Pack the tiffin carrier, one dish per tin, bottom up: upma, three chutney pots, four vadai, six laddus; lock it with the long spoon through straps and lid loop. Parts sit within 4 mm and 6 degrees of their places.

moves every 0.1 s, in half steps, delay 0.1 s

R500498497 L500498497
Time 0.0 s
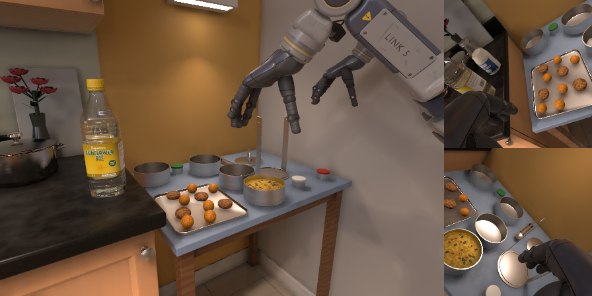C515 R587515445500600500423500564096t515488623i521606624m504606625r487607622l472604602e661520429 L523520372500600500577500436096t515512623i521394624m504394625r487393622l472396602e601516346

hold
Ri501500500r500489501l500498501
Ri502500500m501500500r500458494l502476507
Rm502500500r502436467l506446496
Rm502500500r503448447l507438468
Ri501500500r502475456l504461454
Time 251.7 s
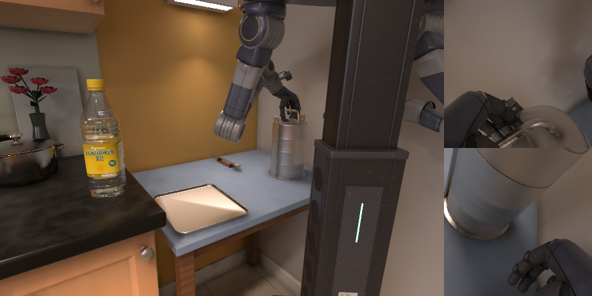C515 R609572482504599484478517596025t515526624i523567625m506567625r490540566l479539559e650528397 L573536513512599498414509449048t515487623i521424625m504424625r488423622l473421610e508537455

R501450499e499458501 L500450497t500496501e496456507
R500448497e499460501 L500448497e494454511
R500456497e500460500 L500454497e497458506
R500466497e501460499 L500464497e503462494
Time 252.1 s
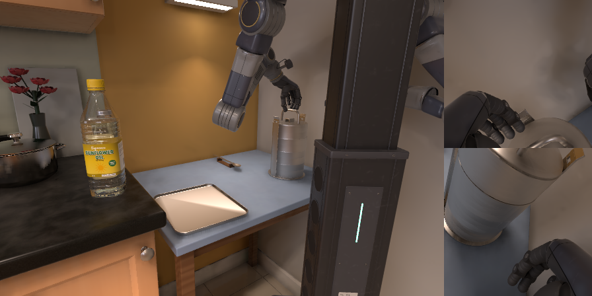C515 R609561482504599484478517596025t515526624i523567625m506567625r490540566l479539559e649519397 L573525513512599499414509449044t515483624i521424625m504424625r488423622l473421610e507527456

R500480497e501464499 L500480497e510472485
hold
hold
hold
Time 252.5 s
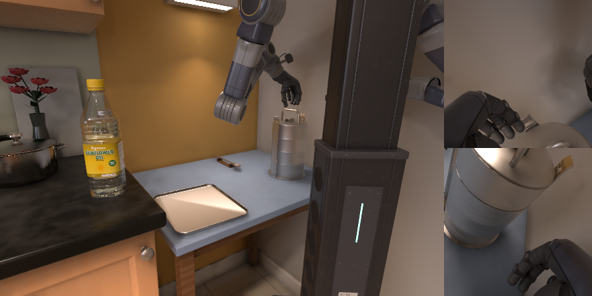C515 R610558482504599484478517596025t515526624i523567625m506567625r490540566l479539559e650512397 L573522513512599498414509449044t515483624i521424625m504424625r488423622l473421610e508521454

hold
hold
Lt500501500i500498500m500501500
Lt499508501i498490501m500511495r500507498l500502500
Lt499518501i496480501m501528476r501523486l503518496
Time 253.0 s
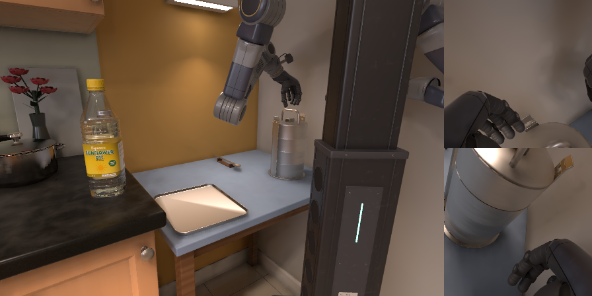C515 R609558482504599484478517596025t515526624i523567625m506567625r490540566l479539559e650512397 L573522513512599498414509449044t515483624i521424625m504424625r488423622l473421610e508522455

Lt500525499i495475498m502529461r502536462l506537479
Lt501522498i496481497m502519459r502528453l506536461
Lm501506473r501513464l502520459
Li499496499m500502490l501505474
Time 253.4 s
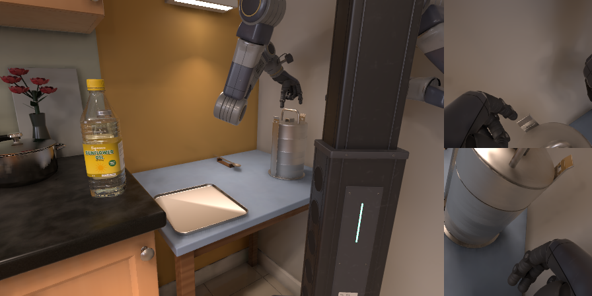C515 R609558482504599484478517596025t515526624i523567625m506567625r490540566l479539559e650512397 L573522513512599499414509449065t515507624i517398625m506455587r489459587l478457589e508522455

Lm500501495
Lr500500498l501500498
Lr501500498l501500498
Lr501500498
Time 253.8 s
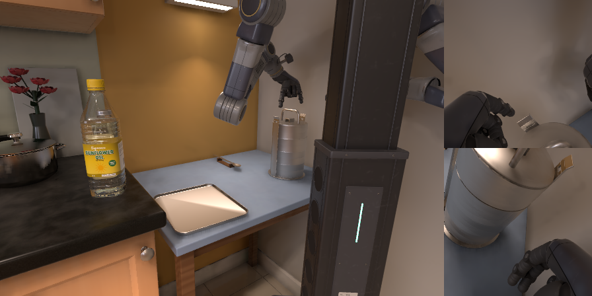C515 R609558482504599484478517596025t515526624i523567625m506567625r490540566l479539559e650512397 L573522513512599499414509449072t516512623i516394624m506457574r490461570l479461564e508522455

Lr500500498l500500498
Lr500500498l500500498
hold
Lr500499499
Ll500500499
hold
L496500504500496500500t499487502i499513502
L487500515501486499500t499483500i499518498
L478500526501476496500t500484497i500516497
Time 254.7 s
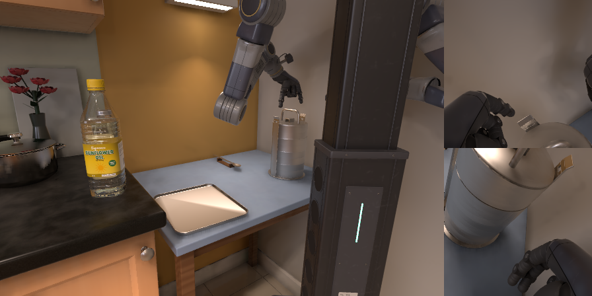C515 R609558482504599484478517596025t515526624i523567625m506567625r490540566l479539559e650512397 L573522514512599499415509448068t515510623i515397624m506457574r490460567l479461560e508522455

L470500535501468496500t500488491i500512488
L465504539501464496500t501488484i501511485
L465506539500464494500t501490486i501510487
L464508538499462496500t501489491i502509494
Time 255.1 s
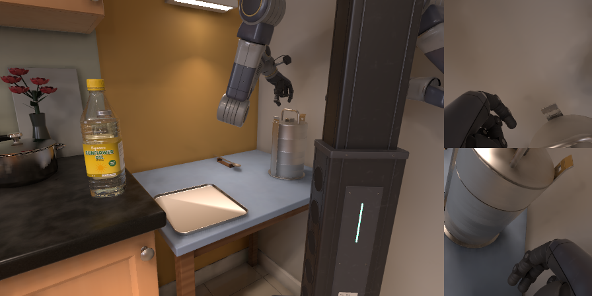C515 R609558482504599484478517596025t515526624i523567625m506567625r490540566l479539559e650512397 L567523521515599502429512431036t516489616i515420614m506457574r490460567l479461560e511523451

L463510536499462496500t501489496i501509498
L463512536499462496500t501489499i501505500
L464514532499462496500i501505500
L465514530499462496500t500501500i501502499r500500499
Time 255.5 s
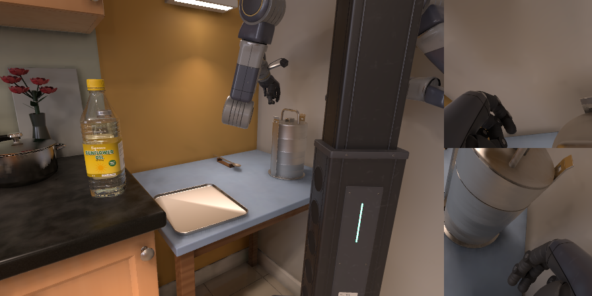C515 R609558482504599484478517596025t515526624i523567625m506567625r490540566l479539559e650512397 L559525530517598505452513413017t517476606i517430608m506457574r490460567l479461560e514524448

L464516529497462497500t500496497i502511495m500500498r500500498l500499498
L464520526497464497500t500501500i500502500m501500500r500500499l500499500
L463522525497464497500t500498500m500500501
L464524523494462497500t501493498i501506499m500499500l501500500
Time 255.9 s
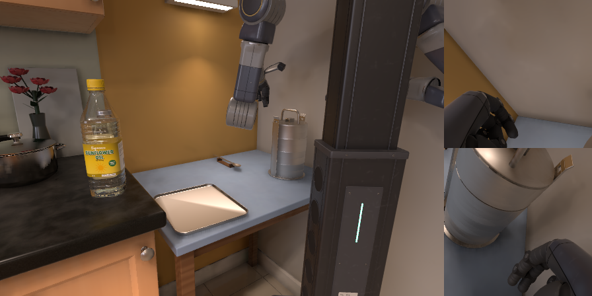C515 R609558482504599484478517596025t515526624i523567625m506567625r490540566l479539559e650512397 L551529537518598508479512403010t517472605i519438605m506457573r490460565l479461559e517525446

L467524521494462497500t500499501i499499501m500500501r500500501l500501500
L467526518496462499500
L467528515496462499500m500500501
L467530512493464498500
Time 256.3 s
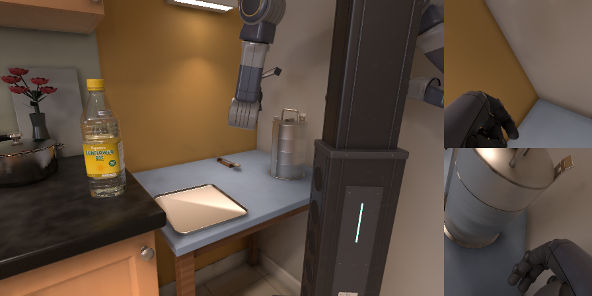C515 R609558482504599484478517596025t515526624i523567625m506567625r490540566l479539559e650512397 L543535542518598510508508401008t517470606i518436607m506457574r490460566l479461559e518525445

L469530511493464498500
L470530509494462500500
L470532507494462500500e490498510
L472534505494464500500
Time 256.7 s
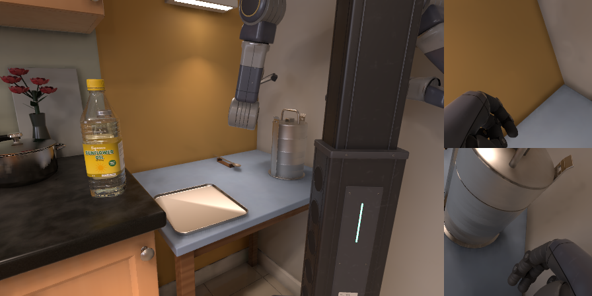C515 R609558482504599484478517596025t515526624i523567625m506567625r490540566l479539559e650512397 L536542545516598510536503407011t517472607i517435608m506456575r490460566l478461559e518525446

L472534502493462501500
L475534500492462500500
L476534498493462498500
L477534497494464500500
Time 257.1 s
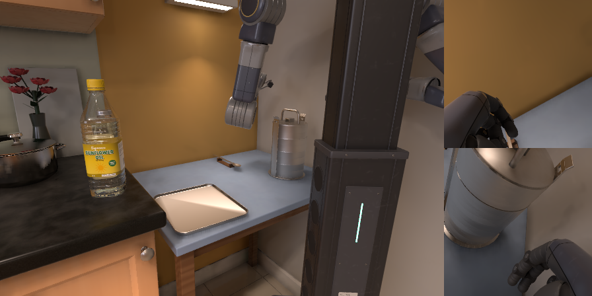C515 R609558482504599484478517596025t515526624i523567625m506567625r490540566l479539559e650512397 L530550546514599508560498420011t517472607i517435608m506456575r490460566l478461559e516524449

L479534495493464501500
L480536494493462501500
L482536493493462501500
L482536493494462503500
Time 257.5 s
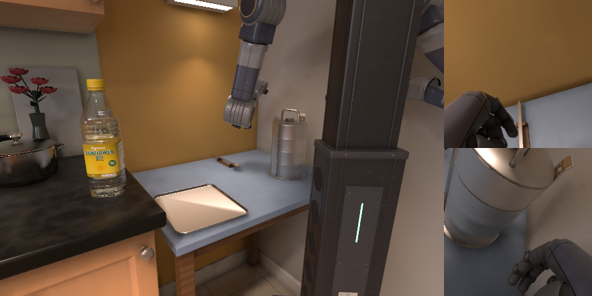C515 R609558482504599484478517596025t515526624i523567625m506567625r490540566l479539559e650512397 L525558546512599507580495441011t517472607i517435608m506456575r490460566l478461559e515524453

L485536490494464503500
L483534488493464501500
L485536487493462501500
L486534486494462503500
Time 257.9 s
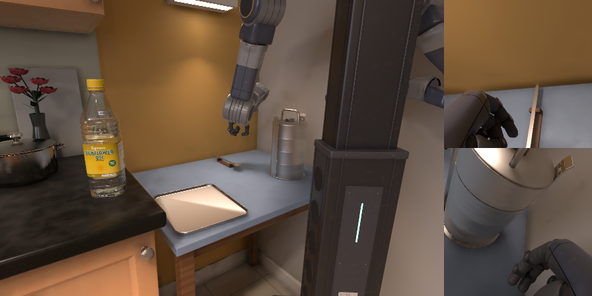C515 R609558482504599484478517596025t515526624i523567625m506567625r490540566l479539559e650512397 L521566544509600505594494466011t517472607i517435608m506456575r490460566l478461559e515522458

L490534484494462503500
L490534484496462501500
L490534484496464501500
L489532483496464504500e501490527
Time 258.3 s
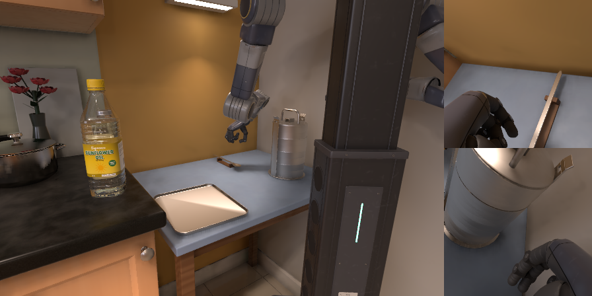C515 R609558482504599484478517596025t515526624i523567625m506567625r490540566l479539559e650512397 L518574541506600503600494495011t517472607i517435608m506456575r490460566l478461559e516521464

L490534481496462504500
L493532481497462503500
L495532480496462501500
L495532480497464503500
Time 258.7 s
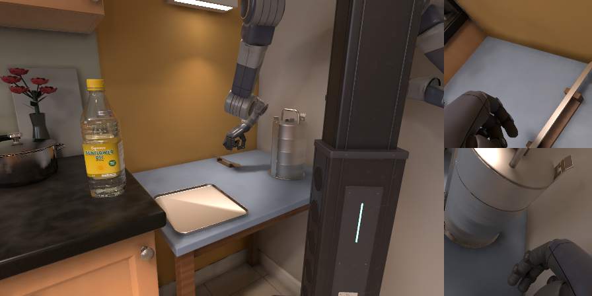C515 R609558482504599484478517596025t515526624i523567625m506567625r490540566l479539559e650512397 L516582538503600501597497523011t517472607i517435608m506456575r490460566l478461559e517519470

L495530480499464501500
L495526483499468501500
L497520486499476501500
L500510492499484501500
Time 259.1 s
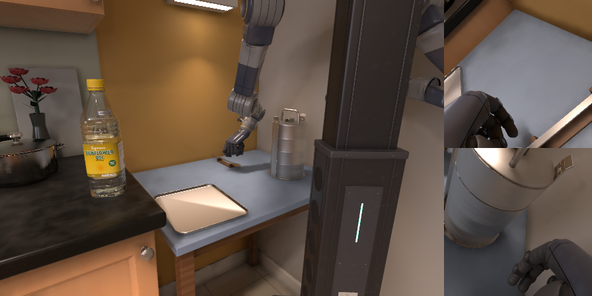C515 R609558482504599484478517596025t515526624i523567625m506567625r490540566l479539559e650512397 L515588534501600500588499548011t517472607i517435608m506456575r490460566l478461559e520517474

L500504494
hold
hold
hold
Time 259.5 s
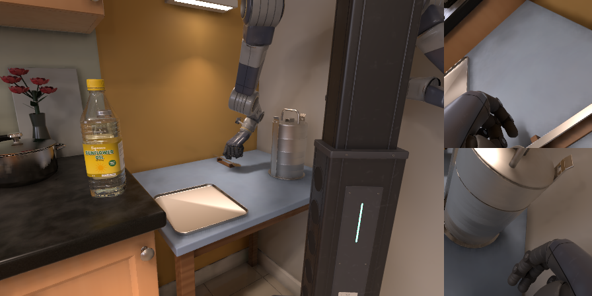C515 R609558482504599484478517596025t515526624i523567625m506567625r490540566l479539559e650512397 L515590533500600499584500555011t517472607i517435608m506456575r490460566l478461559e521517476

hold
hold
L499496499
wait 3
L500512500503500500500
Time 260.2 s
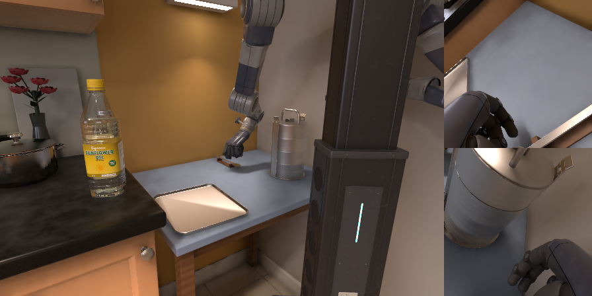C515 R609558482504599484478517596025t515526624i523567625m506567625r490540566l479539559e650512397 L515590533500600499584500554011t517472607i517435608m506456575r490460566l478461559e520517476

L501524499
L500524497
L500520497
L500516497
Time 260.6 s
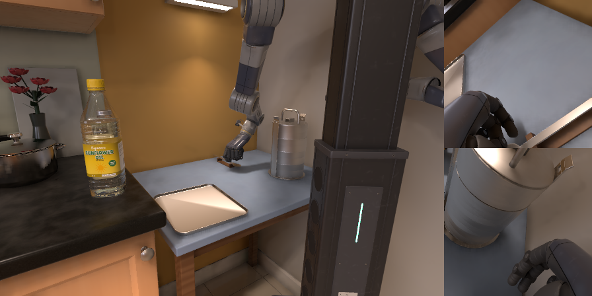C515 R609558482504599484478517596025t515526624i523567625m506567625r490540566l479539559e650512397 L515594533500600500584500554011t517472607i517435608m506456575r490460566l478461559e521517476

L500514497
hold
hold
hold
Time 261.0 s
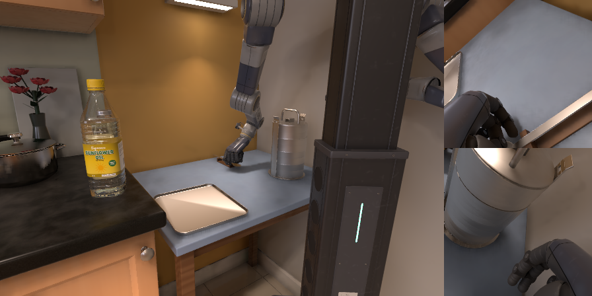C515 R609558482504599484478517596025t515526624i523567625m506567625r490540566l479539559e650512397 L515597533500600500584500554011t517472607i517435608m506456575r490460566l478461559e522516477

hold
L500500500t501495500i501505500
hold
Lt500495500i500505500
Lt500502500i501505500
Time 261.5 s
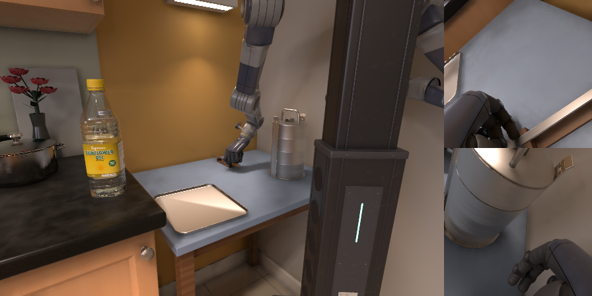C515 R609558482504599484478517596025t515526624i523567625m506567625r490540566l479539559e650512397 L515597533500600500584500554005t518468607i518438608m506456574r490460566l478461559e522516478

Li501505500
Li501505500
Li500505500
Li500505500
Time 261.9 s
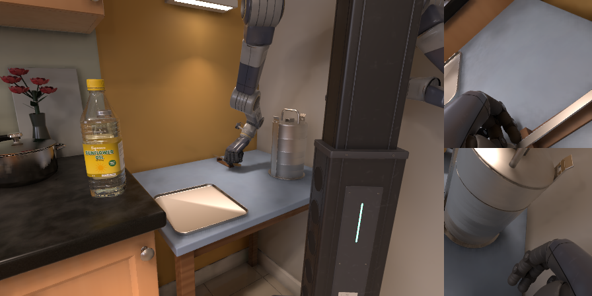C515 R609558482504599484478517596025t515526624i523567625m506567625r490540566l479539559e650512397 L515597533500600500584500554005t518470607i519444608m506456574r490460566l478461559e522516478

Lt500498499i500501499
L500498497t500495498i500503498m500500499r500500499l501499499
L500492497t500494498i501504497m500500497r500500497l501499497
L500486497t500497499i500502499
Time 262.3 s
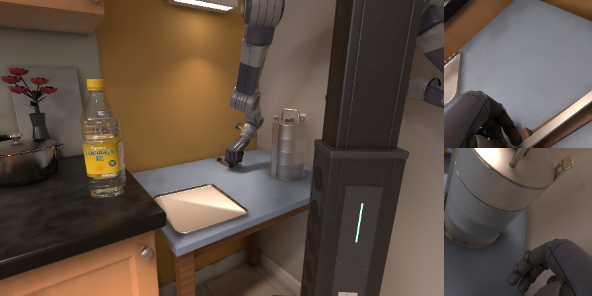C515 R609558482504599484478517596025t515526624i523567625m506567625r490540566l479539559e650512397 L515597533500600500584500554001t518468606i519446607m506456574r490460566l479461559e522516478

L499482499i501503498m500500497r500500497
L500484497m500500497r500500497l500500498
L501490499m500500497l500500498
Lm500500497r500499498
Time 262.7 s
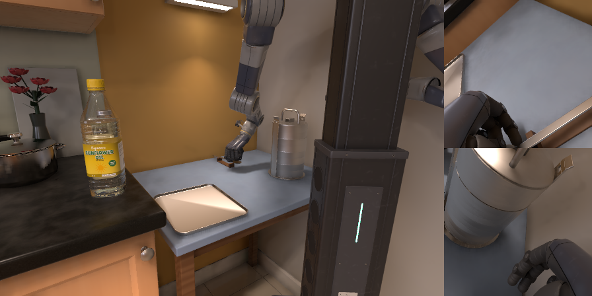C515 R609558482504599484478517596025t515526624i523567625m506567625r490540566l479539559e650512397 L515594533500600500584500554001t518467606i519446608m506456570r490460562l479460556e521517476

hold
hold
L501490496
L503482494
L503480492
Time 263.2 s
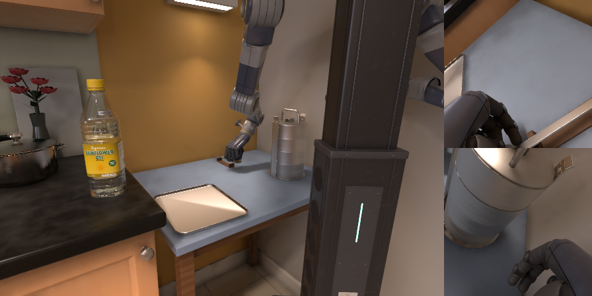C515 R609558482504599484478517596025t515526624i523567625m506567625r490540566l479539559e650512397 L515593533500600500584500554001t518467606i519446608m506456568r490459560l479460555e521517476

L503482492
L503488494
hold
hold
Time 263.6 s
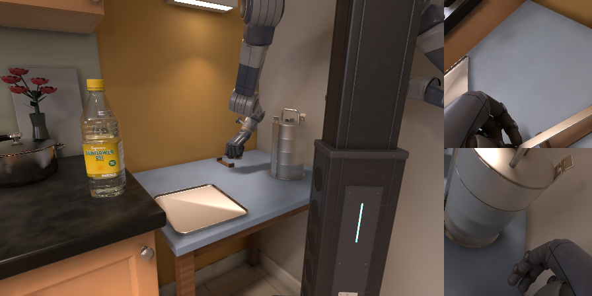C515 R609558482504599484478517596025t515526624i523567625m506567625r490540566l479539559e650512397 L516589531500600500584500554001t518467606i519446608m506456568r490459560l479460555e521518474

L499510499
L499522499
L500526497
L501522499
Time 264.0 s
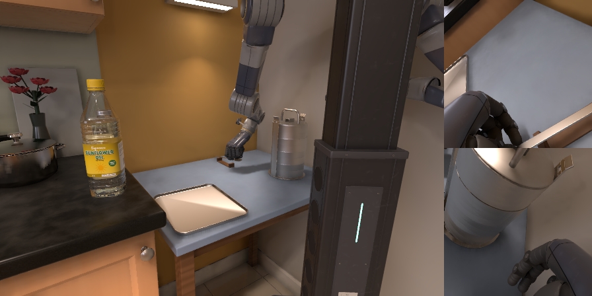C515 R609558482504599484478517596025t515526624i523567625m506567625r490540566l479539559e650512397 L515592531500600500584500554001t518467606i519446608m506456568r490459560l479460555e521518474

L501512499t500498499i500503499m500500499r499499499l500499499
hold
hold
Li501504498m500499499r500499499l500500499
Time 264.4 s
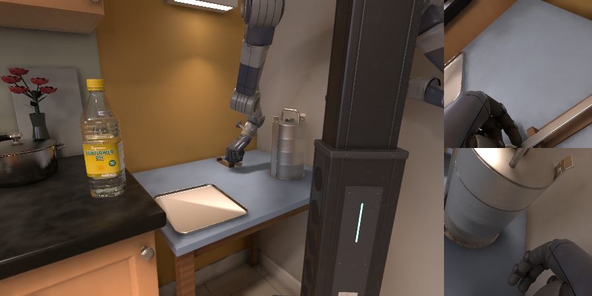C515 R609558482504599484478517596025t515526624i523567625m506567625r490540566l479539559e650512397 L516595532500600500584500554000t518466607i519446608m506456567r490459560l478460554e522517475

Lr500501501
Lr500500502
L499500499
Lr500500503
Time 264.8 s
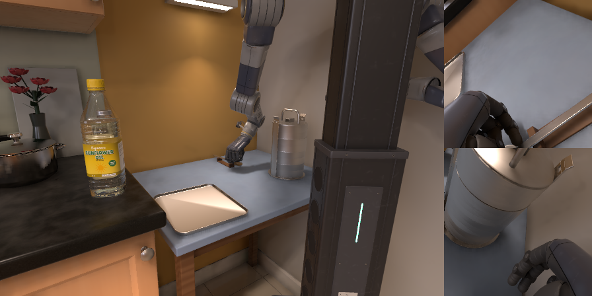C515 R609558482504599484478517596025t515526624i523567625m506567625r490540566l479539559e650512397 L516595531500600500584500554001t518466607i519446608m506455566r490459560l478460553e522517475

hold
Lr500500503
Lr500500503
hold
hold
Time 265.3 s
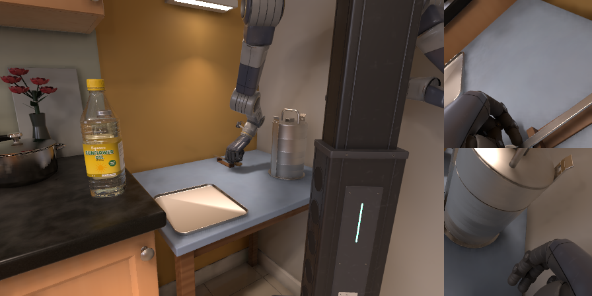C515 R609558482504599484478517596025t515526624i523567625m506567625r490540566l479539559e650512397 L516595531500600500584500554001t518466607i519446608m506455566r490459565l478460553e522517476

L500498497
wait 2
Lm499502500r500502499l500500502
Lr500500503
hold
Lm500501501r500500503l501500502
Lm500501501r500500503
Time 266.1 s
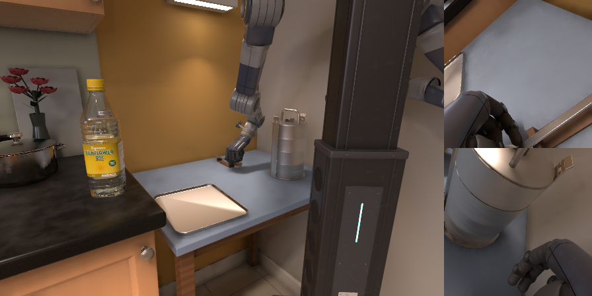C515 R609558482504599484478517596025t515526624i523567625m506567625r490540566l479539559e650512397 L516595531500600500584500554000t518466607i519446608m505457566r490459567l478460555e522517475

Lm500501501
Lm500501501r500500503l500501501
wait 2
L501496499
L501494499
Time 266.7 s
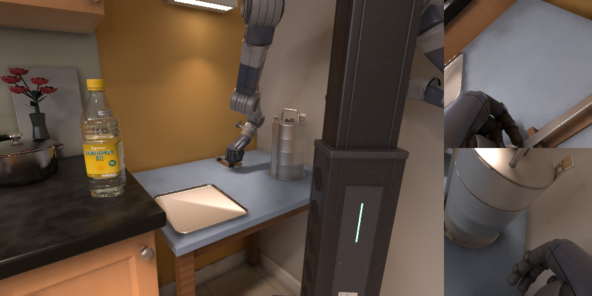C515 R609558482504599484478517596025t515526624i523567625m506567625r490540566l479539559e650512397 L516595531500600500584500554000t518466607i519446608m506459568r490460572l478461557e522517475

L500494497
L500494497
L500494497
L500494497
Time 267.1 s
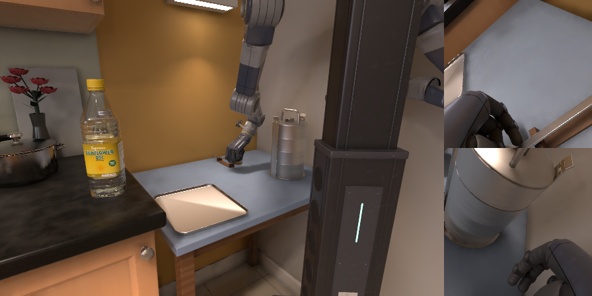C515 R609558482504599484478517596025t515526624i523567625m506567625r490540566l479539559e650512397 L516594531500600500584500554000t518466607i519446608m506459568r490460572l478461557e522517475

L500492497
L501492499
L501494499
L501494499
